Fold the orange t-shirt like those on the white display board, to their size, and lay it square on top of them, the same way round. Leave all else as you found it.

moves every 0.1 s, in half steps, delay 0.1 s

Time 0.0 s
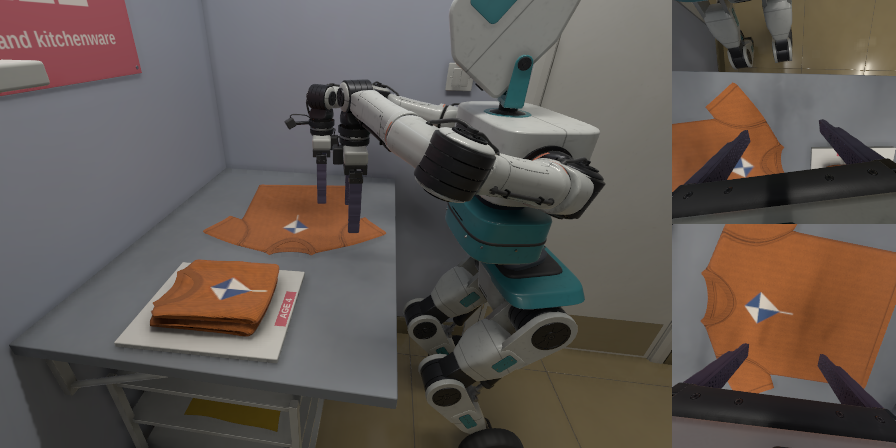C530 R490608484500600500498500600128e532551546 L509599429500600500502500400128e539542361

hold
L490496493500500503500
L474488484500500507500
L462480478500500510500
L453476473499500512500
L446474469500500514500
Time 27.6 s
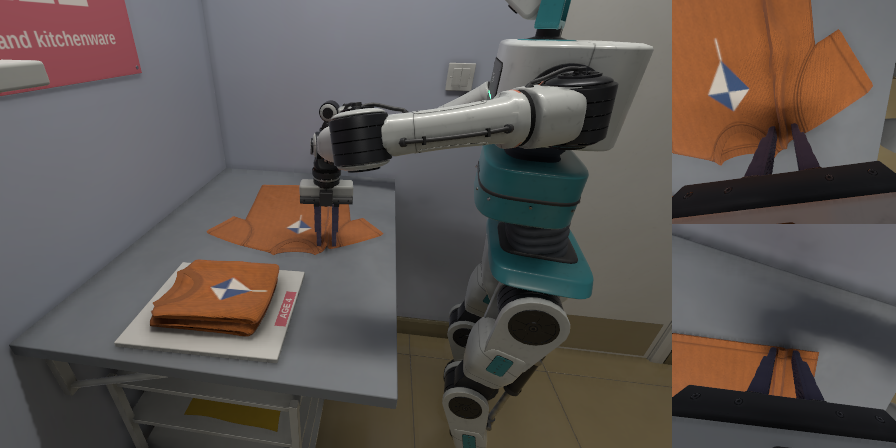C530 R495628541500600500600500499029e568569526 L494628445500600500600500500028e508538375

R500508500501500498494 L500506500500500500496
hold
R500506500500500500500
L501508498
R502508501500500500496 L501508498498500499494
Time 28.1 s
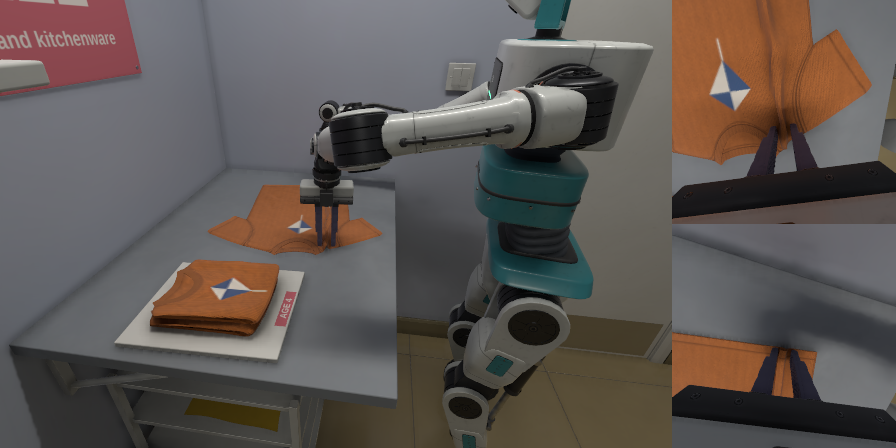C530 R494628541500600500600500499023e568569526 L494628445500600500600500500024e508538375

hold
hold
L498506499500500500500
R502508501498500499494 L498506499500500500495
hold
L501506498
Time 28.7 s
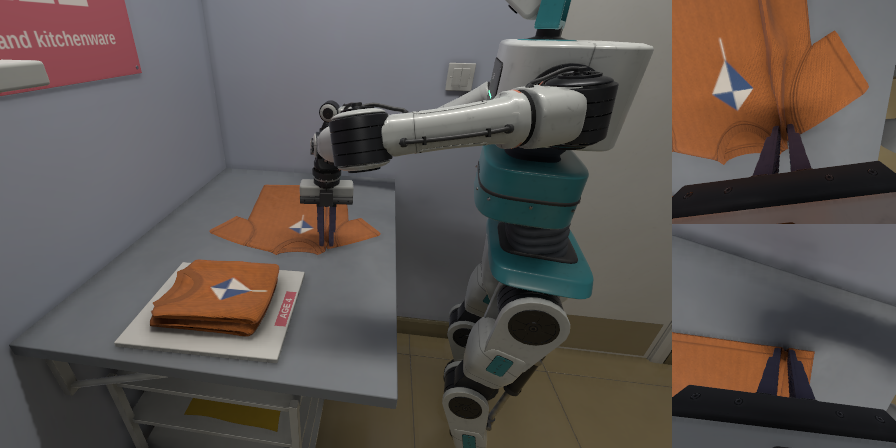C530 R495628541499600500600501499014e568569526 L494628445500600500600500500014e508538375

hold
R502508501501500498495 L501506498498500499496
hold
R501508498500500500497 L500508500500500500497
hold
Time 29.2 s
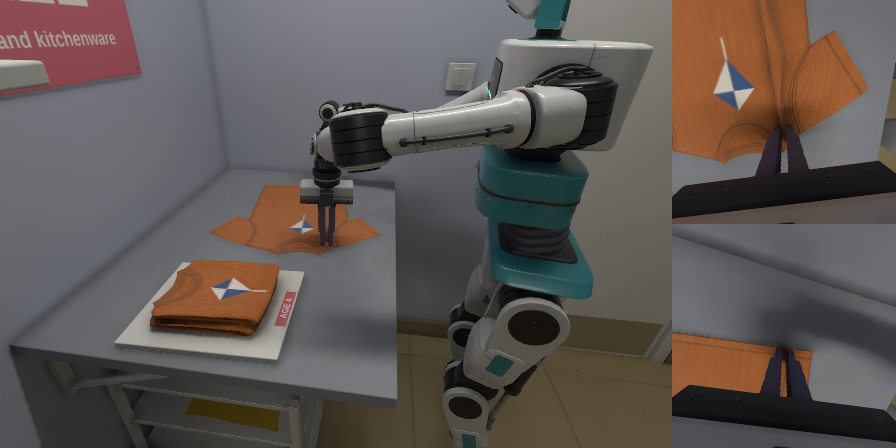C530 R494628541500600501600500500004e568569526 L494628445500600500600500500005e508538375

hold
R502508501 L500506497
hold
hold
hold
hold
hold
L501508498
R502510501
hold
R502508501
L501506498
hold
hold
hold
hold
hold
L501508498
hold
hold
hold
hold
hold
hold
L501506498
hold
hold
hold
L500508497
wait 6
L501506498
hold
hold
hold
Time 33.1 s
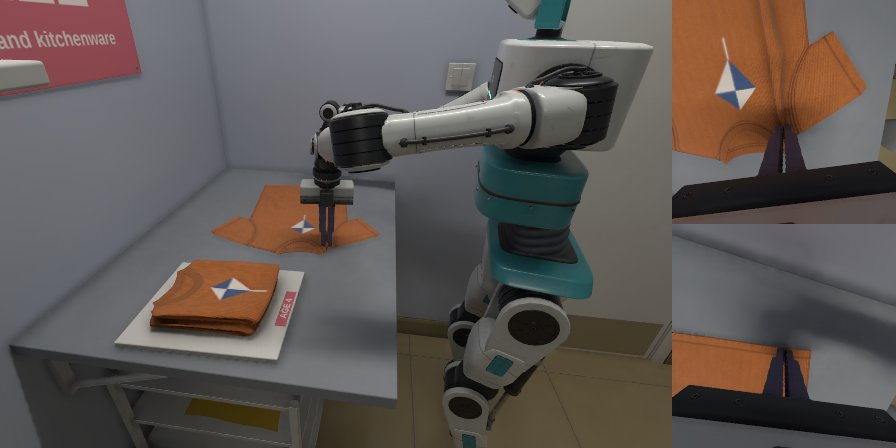C530 R494628541499600500600501500004e568569526 L494628445499600501600501500005e508538375

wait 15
R500498500499500502500 L497498498
R497490500498500506500 L495488497498498503500
R494482501499500512500 L492480497498498506500
R493476500500500514500 L491474499499500509500
R490472500500500517500 L487472498500500510500
R486470500502500518500 L483470496499502512500
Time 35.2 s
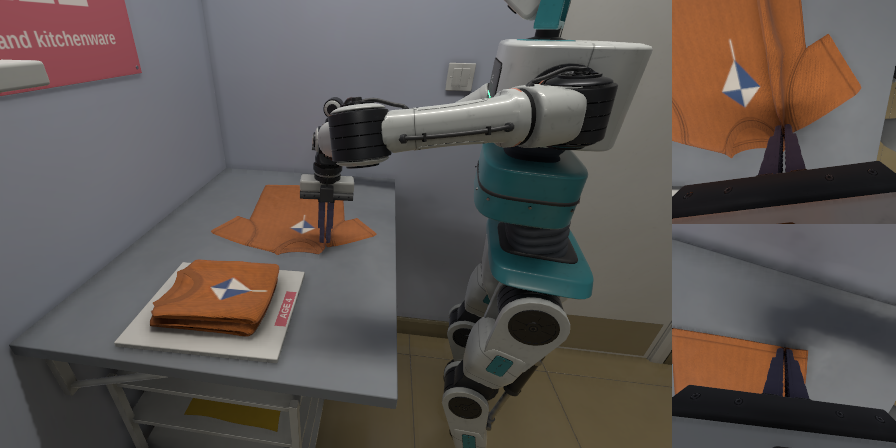C530 R493624541492600500600508500004e571572527 L493624445495600500600505500005e508535374

R483470500500502520500 L482470494501502513500
R481470499499502519500 L480470498500500514500
R481470499499500519500 L478470496500500514500
R477470498500500520500 L475470497500500514500
R477472498500502520500 L475472494500500514500
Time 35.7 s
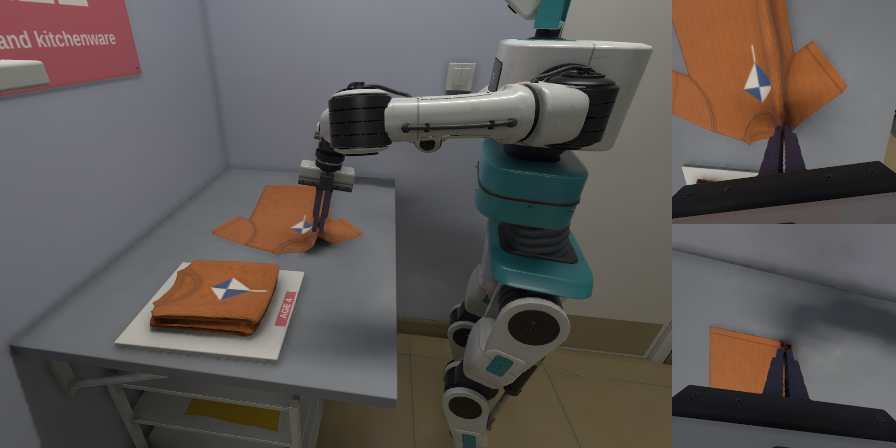C530 R489616541474597500597526499004e576577528 L488616444483599500599517499005e508530372

R475474497500502517500 L475474494500502514500
R477476498501500516500 L473478496501502513500
R478478496501500516500 L475480497499500512500
R480484498501500513500 L477482498499500512500
R482488497499500512500 L481486499499500509500
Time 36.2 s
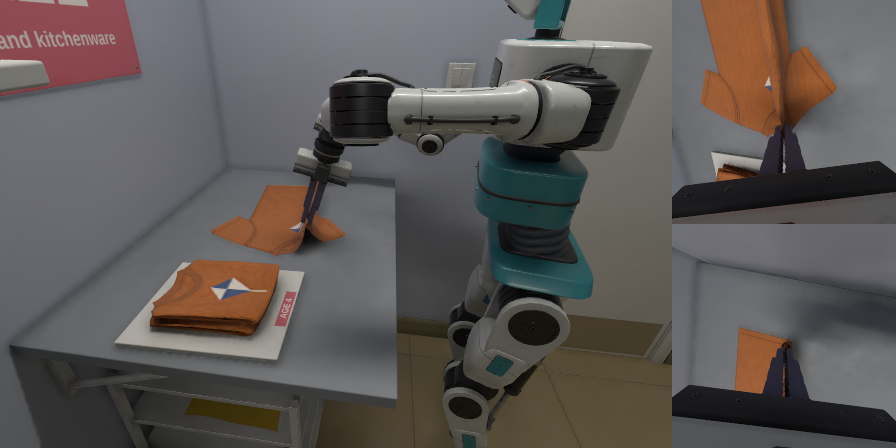C530 R483609540459591501591541498004e578579528 L481609443471596500596529499005e508526370

R490492497 L490492497499500504500
R496498499500500503500
L500500500
R502500501
hold
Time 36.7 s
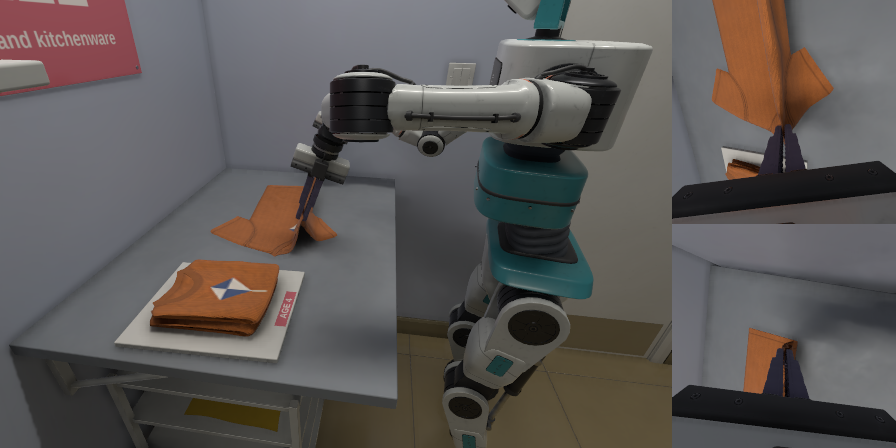C530 R480607540454589500589546498004e578579527 L478607443467594500594533498005e508525370

hold
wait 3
R494490498501502506500 L492490497500500503500
R488480496500502510500 L485480497501502506500
R486474495499502512500 L482472494501502508500
R486470495501502513500 L480470493500502510500
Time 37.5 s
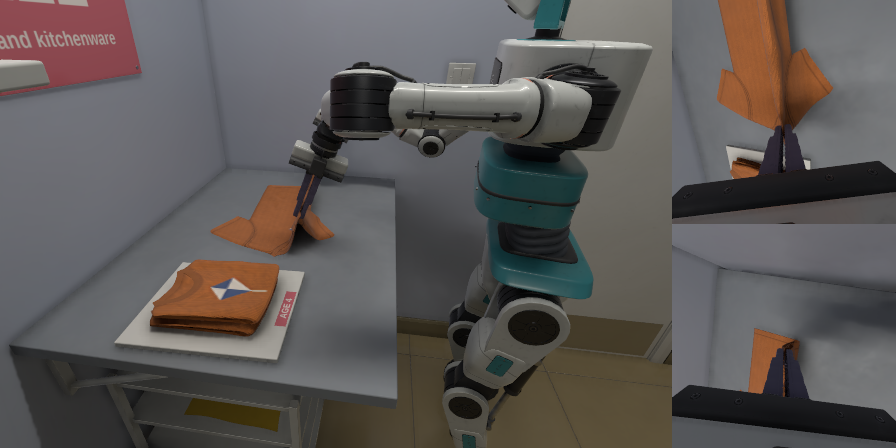C530 R479604539450586501586550497004e579580527 L476604442464593500593536498005e508524369

R485466494501502516500 L477466494499502509500
R485464494501502516500 L477464494499502509500
R487462493501502516500 L479460492500502510500
R487458491500502517500 L480458490500502510500
R488454489500502517500 L480452490502502511500e506472485
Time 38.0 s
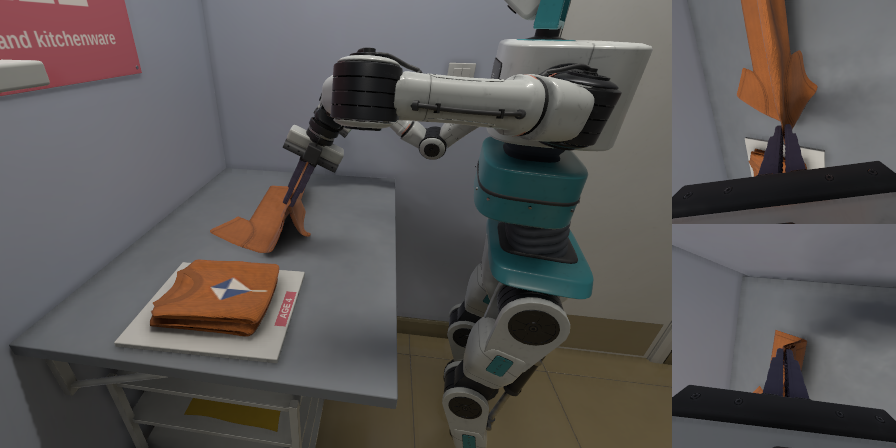C530 R475594537438578503578562496004e579581526 L471594440456590501590544496005e509520366

R490452490503502517500 L481452492502502511500
R493450490503504517500e504502501 L483450490500502510500
R494448488501504516500 L484450488499504512500
R497448488501504516500 L485448487499504512500
R499446487501504516500 L486446485500504510500
